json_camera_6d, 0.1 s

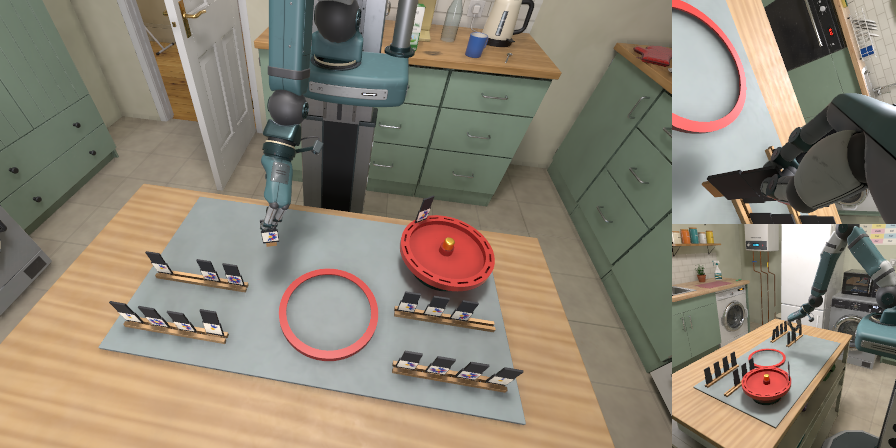R -143 -5 701, -38 69 62, 15 70 -69, 0, tips 15 37 124, 22 51 126, 4 53 125. Base. Camera 1479, 5 -69 -72
{"arm": {"position": [-0.143, -0.005, 0.701], "rotation": [0.911, 0.174, 0.373, 0.150, 0.704, -0.694], "gripper": 0.000, "thumb": [0.015, 0.037, 0.124], "index": [0.022, 0.051, 0.126], "middle": [0.004, 0.053, 0.125]}, "base": [0.000, 0.000, 0.000]}

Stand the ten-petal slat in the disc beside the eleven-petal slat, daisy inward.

{"arm": {"position": [-0.084, -0.020, 0.704], "rotation": [0.896, 0.099, 0.434, 0.252, 0.691, -0.678], "gripper": 0.001, "thumb": [0.016, 0.048, 0.121], "index": [0.020, 0.044, 0.123], "middle": [0.004, 0.049, 0.124]}, "base": [0.000, 0.000, 0.000]}
